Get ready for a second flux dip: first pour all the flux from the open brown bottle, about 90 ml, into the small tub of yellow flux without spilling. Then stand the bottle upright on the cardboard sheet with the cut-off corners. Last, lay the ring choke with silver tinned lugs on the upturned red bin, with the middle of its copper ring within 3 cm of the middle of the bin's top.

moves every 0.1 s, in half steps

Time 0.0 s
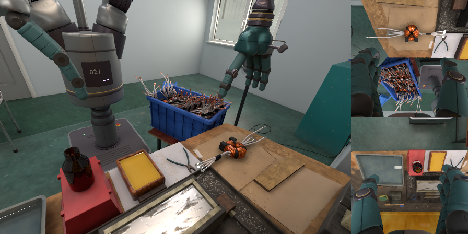C531 R417539331500600500583500556202t500381732i537616735m500616735r463616735e364384404 L578558415500600500418500443202t500620732i537383734m500383734r463383734e504412478

R497498501 L497496501t500499500i500501500m500501500r500501500
R498500503498504499500t500506500i500494500m500494500r500494500 L498506499499496497500t500494500i500506500m500506500r500506500
R498502503497510498500t500511500i500489500m500489500r500489500 L499522495497492493500t500488500i500512500m500512500r500512500
R499506506496518495500t500511500i500489500m500489500r500489500 L497540489495488490500t500489500i500512500m500512500r500512500
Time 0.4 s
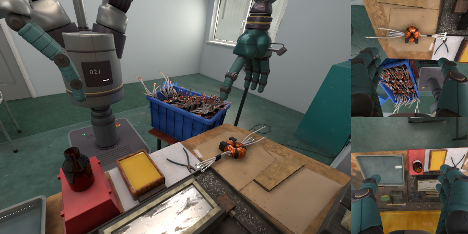C531 R417540331501600498586500551191t500389733i537608735m500608735r463608735e364383404 L578562414503600498420501440190t500611732i537392735m500392735r463392735e504413478

R499510509492526493500t500509499i500489499m500489499r500489499 L498552485493484484500t500490500i500511500m500511500r500511500
R498512511491530492500t500507499i500489499m500489499r500489499 L497560482491480480500t500493500i500511500m500511500r500511500
R497514512491532492500t500506500i500489500m500489500r500489500 L500562481491480480500t500494500i500511500m500511500r500511500
R499514513492534490500t500507500i500488500m500488500r500488500 L499562483491480480500t500494500i500511500m500511500r500511500
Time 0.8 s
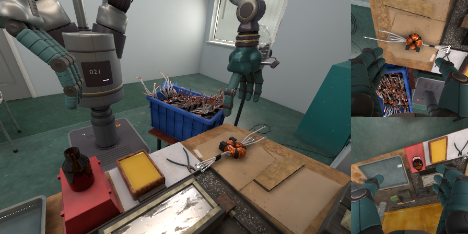C531 R417544333506599491596497529169t500397732i537594734m500594734r463594734e365381408 L579576410515599494430506428168t500602732i537406735m500406735r463406735e501415471

R502514513490534489500t500508500i500487500m500487500r500487500 L498562480491480480500t500493500i500504500m500504500r500504500
R500514512492534490500t500508500i500488500m500488500r500488500 L498562480491480480500t500492500i500504500m500504500r500504500
R500516512493532489500t500509500i500488500m500488500r500488500 L499562483491480480500t500491499i500504500m500504500r500504500
R499516513493532489500t500509499i500487500m500487500r500487500 L500564481492480479500t500501500i500501500m500501500r500501500
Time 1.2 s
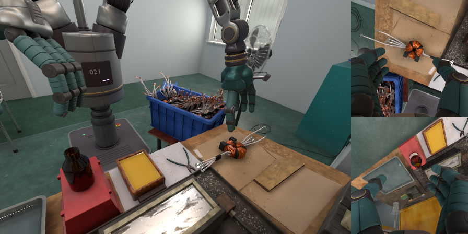C531 R418548335511598483599489503144t500407732i537579734m500579734r463579734e367379412 L580591406528596491444509418153t500593732i537412735m500412735r463412735e496422459

R497516512493532489500t500510499i500489500m500489500r500489500 L498564480492480479500t500495500i500505500m500505500r500505500
R502514513494532487500t500510500i500495500m500495500r500495500 L498562480492482479500t500498500i500501500m500501500r500501500
R501516514494532487500t500511500i500497500m500497500r500497500 L500560481492482479500t500497500i500500499m500500499r500500499
R499516513494532487500t500511500 L499552483494484482500t500492500i500504500m500504500r500504500
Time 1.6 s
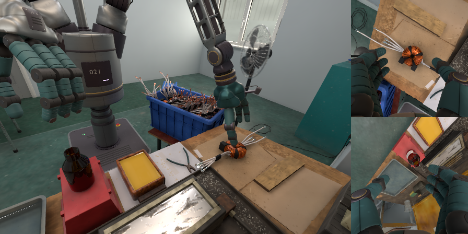C531 R418552338516595474595478478125t500418732i537571734m500571734r463571734e371378416 L580605402541591490458510410150t500592732i537413734m500413734r463413734e486435443

R502516513495532485500t500501500 L498538487495488485500t500498499i500499500m500499500r500499500
R500516512495532485500t500505500i500496500m500496500r500496500 L500520493497492489500t500496500i500502501m500502501r500502501
R501516514495532485500t500502500i500499500m500499500r500499500 Lt500502499i500498500m500498500r500498500
R501516514496530484500t500506500 L498498499
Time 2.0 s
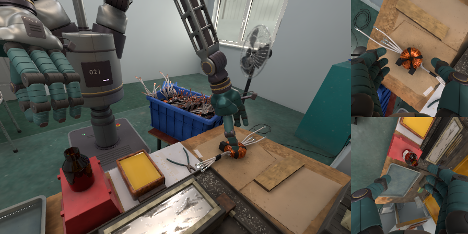C531 R419556340519592466583466455118t500423732i537569734m500569734r463569734e375378417 L581610400547588491463510408146t500589732i537414735m500414735r463414735e479443435

R501516514494530482500i500499500m500499500r500499500 L497496501t500501500
R500516512494530482500t500510500i500496500m500496500r500496500 L497496501
R502516513497530482500t500501500i500501500m500501500r500501500
R502518513498530480500t500501500
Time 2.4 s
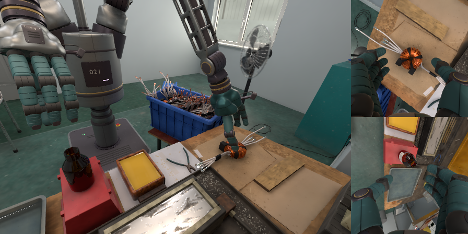C531 R420560342522588457564454438111t500429732i537568734m500568734r463568734e376380414 L581610400547588491463511408148t500589732i537413735m500413735r463413735e479443434

R499518513496530479500t500498500e487522459
R502516513496528479500e483524455
R502516513497528477500e486528454
R502516513498528476500
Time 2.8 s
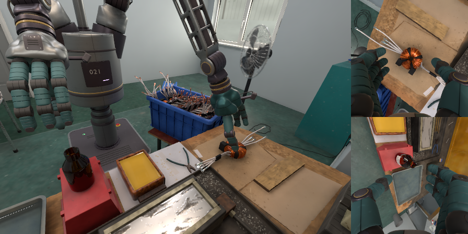C531 R420565344525582449539443428114t500428732i537570734m500570734r463570734e374385407 L581610400547588491463511408148t500589732i537413735m500413735r463413735e479443434

R502518513498526476500
R502518513498526476500
R502518513498526476500
R502518513499526474500
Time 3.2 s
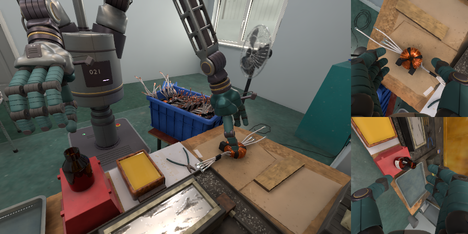C531 R421569346527576441511437423114t500428732i537570734m500570734r463570734e374392398 L581610400547588491463511408148t500589732i537413735m500413735r463413735e479443434

R502518513498526473500
R500518512498524473500
R500518512498524473500
R503518511498524473500
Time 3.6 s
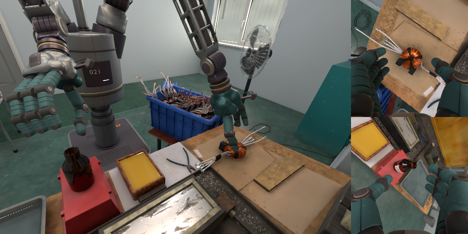C531 R421573348529570434482437425114t500428732i537570734m500570734r463570734e376402389 L581610400547588491463511408148t500589732i537413735m500413735r463413735e479443434

R503520511498522473500
R502520513499522471500
R502520513497522470500
R502520513497520470500
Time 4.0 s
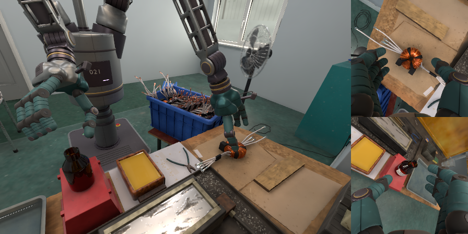C531 R422577350530562428455443432114t500428732i537570734m500570734r463570734e379416381 L581610400547588491463511408148t500589732i537413735m500413735r463413735e479443434

R502520513497520470500
R503520511497520470500
R503520511497520470500
R500520512498520468500
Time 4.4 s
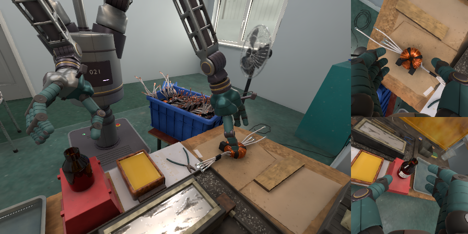C531 R423581352531555422432455442114t500428732i537570734m500570734r463570734e381432373 L581610400547588491463511408148t500589732i537413735m500413735r463413735e479443434

R500520512496518467500
R503520511496518467500
R503520511496518467500
R503520511496516467500
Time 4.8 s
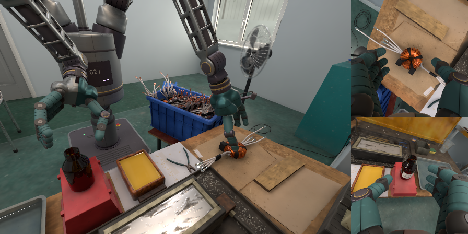C531 R423586354531546417415474454114t500428732i537570734m500570734r463570734e381451367 L581610400547588491463511408148t500589732i537413735m500413735r463413735e479443434

R503520511495514466500
R500520512496514467500
R501518510497512470500
R502514508496510476500
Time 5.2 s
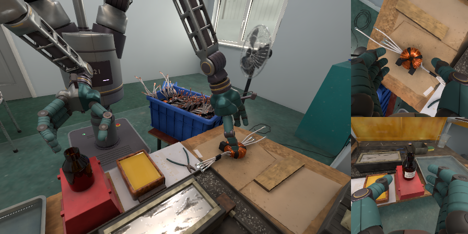C531 R424590356531538413407494465114t500428732i537570734m500570734r463570734e379469364 L581610400547588491463511408148t500589732i537413735m500413735r463413735e479443434

R501510505496506484500
R500504504497502489500
R498500503
hold
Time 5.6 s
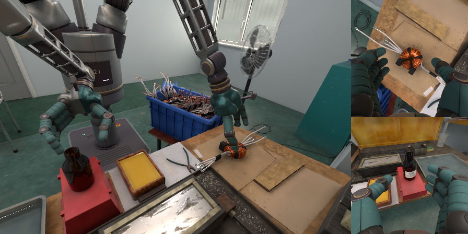C531 R424591357531534411406500467114t500428732i537570734m500570734r463570734e379477364 L581610400547588491463511408148t500589732i537413735m500413735r463413735e479443434

hold
hold
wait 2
R499494502 L498494503
hold
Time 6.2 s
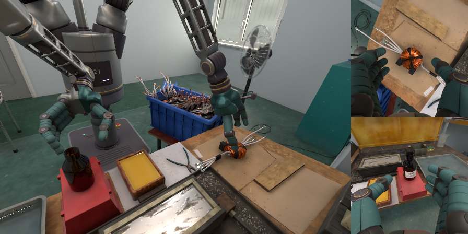C531 R424591357531534411406500467114t500428732i537570734m500570734r463570734e379476364 L581610400547588491463511408148t500589732i537413735m500413735r463413735e479443434

hold
L497496501
hold
R499498497t500503500i500496500m500496500r500496500 L499500502t500496500i500503500m500503500r500503500
R504502486t500509500i500491500m500491500r500491500 L501512503t500494500i500505500m500505500r500505500
R509508473t500502500i500499500m500499500r500499500 L501530503i500505500m500505500r500505500
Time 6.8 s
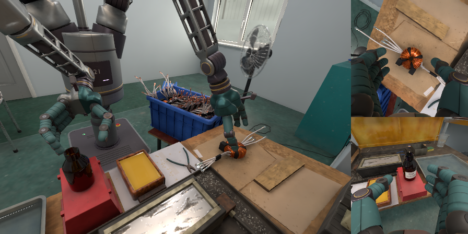C531 R425591355531534411406500467109t500430732i537567734m500567734r463567734e379476364 L581611400547588491463511408143t500587732i537415734m500415734r463415734e479444434

R516516458t500509499i500496500m500496500r500496500 L502548501500502500500t500497500i500505500m500505500r500505500
R521520447t500503500i500496500m500496500r500496500 L503558499i500505500m500505500r500505500
R523522439t500505500 L504554500t500499500
R523522439t500503500i500495500m500495500r500495500 L503542502t500498500
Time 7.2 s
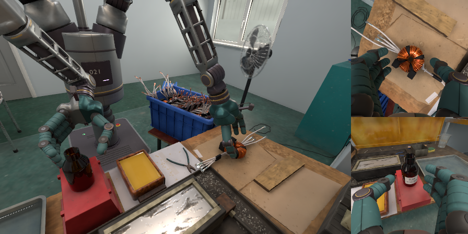C531 R429596344531533411406500467098t500436732i537562734m500562734r463562734e378475364 L582623400546588492462511408135t500584732i537421734m500421734r463421734e481455433

R517518449t500507500 L500528500t500496500
R513512463t500515498i500494499m500494499r500494499 L499518502t500498500i500502500m500502500r500502500
R508508475t500503500i500498500m500498500r500498500 L499508502t500494500i500505500m500505500r500505500
R506504483t500497500i500500501m500500501r500500501 Lt500499500i500501500m500501500r500501500
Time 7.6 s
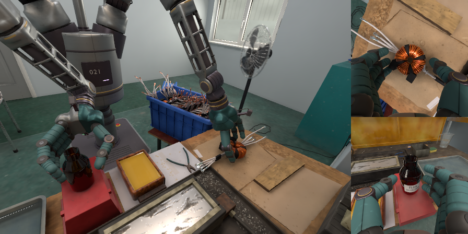C531 R433600334531533411406500467083t500446731i537557734m500557734r463557734e376475363 L582629400547588491462511408130t500581732i537423734m500423734r463423734e482460432

R502500492i500502501m500502501r500502501 Lt500499500i500499500m500499500r500499500
hold
hold
Rt500503501i500496500m500496500r500496500 Lt500497500i500504500m500504500r500504500
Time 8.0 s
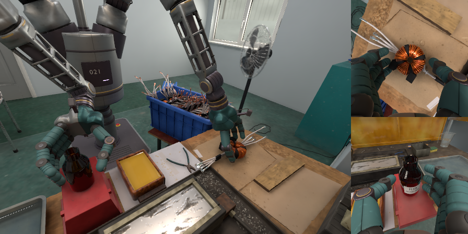C531 R433601333531534411406500467091t500440731i537559735m500559735r463559735e376475363 L582629400547588491462511408130t500581732i537423734m500423734r463423734e482460432

Rt500505501i500495500m500495500r500495500 Lt500495500i500505500m500505500r500505500
Ri500495500m500495500r500495500 Li500505500m500505500r500505500
Rt500505500i500495500m500495500r500495500 Lt500496500i500505500m500501500r500505500
Rt500505500i500494500m500494500r500494500 Li500505500m500499500r500505500
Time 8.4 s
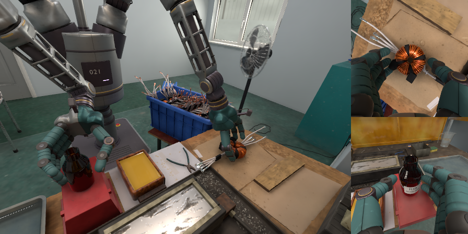C531 R433601333531534411406500467081t500444732i537554735m500554735r463554735e376474363 L582629400547588491462511408123t500576732i537428734m500425734r463428734e482460432

Rt500506500 Lt500498500i500505500r500505500
Rt500505500i500494500m500494500r500494500 Lt500497500i500505500r500501500
Rt500506500i500494500m500494500r500494500 Lt500496500i500505500
Rt500506500i500494500m500494500r500494500 Lt500495500i500505500r500499500
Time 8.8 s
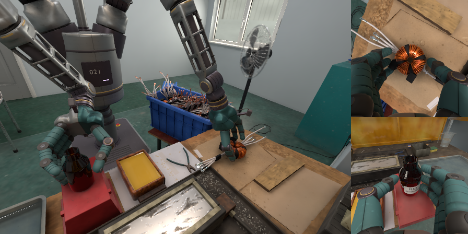C531 R433601333531534411406500467070t500450732i537547735m500548735r463548735e376474363 L582629400547588491462511408121t500574732i537433734m500424734r463430734e482460432

Rt500506500i500494500m500500499r500500499 Lt500495500i500505500m500501500
Rt500501500i500494500 Lt500495500i500505500
Ri500494500 Lt500495500i500505500
Ri500494499 Lt500501500i500505500
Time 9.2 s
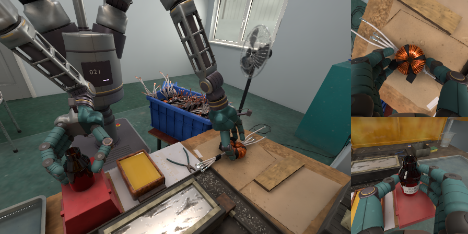C531 R433601333531534411406500467067t500453732i537541735m500547734r463547734e376474363 L582629400547588491462511408117t500569732i537439734m500424734r463429734e482460432

Rt500505499i500498499m500498500r500498500 Lt500501500i500505500
Rt500513496i500495498m500495499r500495499 Li500505500
Rt500521495i500492498m500491499r500491499 Li500505500
Rt500521494i500490497m500491498r500491498 Li500505500
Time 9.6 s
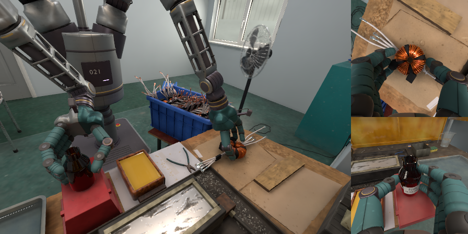C531 R433601333531534411406500467063t500455731i537540734m500546734r463546734e376474363 L582629400547588491462511408118t500570732i537445735m500424734r463429734e482460432

Ri500489497m500490498r500490498 Li500505500
Rt500519495 L499496502i500505500
Li500505500
Li500505500
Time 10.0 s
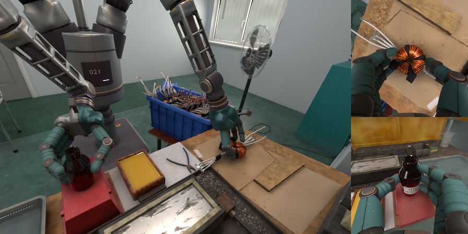C531 R433601333531534411406500467062t500456731i537539734m500546734r463546734e376474363 L582629400547588491462511408118t500571732i537448735m500425734r463429734e482460432

Li500505500
Li500505500
Li500505500
Li500505500
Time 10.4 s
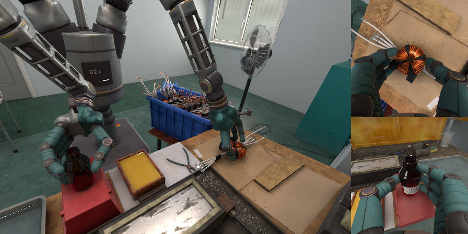C531 R433601333531534411406500467062t500456731i537539734m500546734r463546734e376474363 L582628400547588491462511408118t500571732i537451735m500425734r463429734e482460432

Li500505500
Li500505500
Li500506500
Lt500495500i500503499m500503500r500503500
Lt500487499i500506498m500507500r500507500
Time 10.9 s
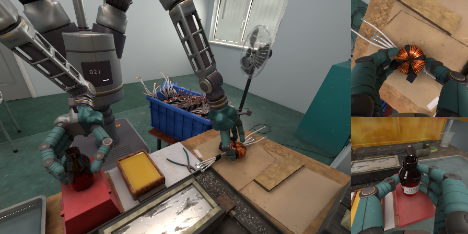C531 R433601333531534411406500467062t500456731i537539734m500546734r463546734e376474363 L582628400547588491462511408117t500570732i537453735m500426734r463430734e481460432

Lt500479498i500510498m500511500r500511500
Lt500479498i500512498
Lt500479498i500514498m500512500r500511500
hold
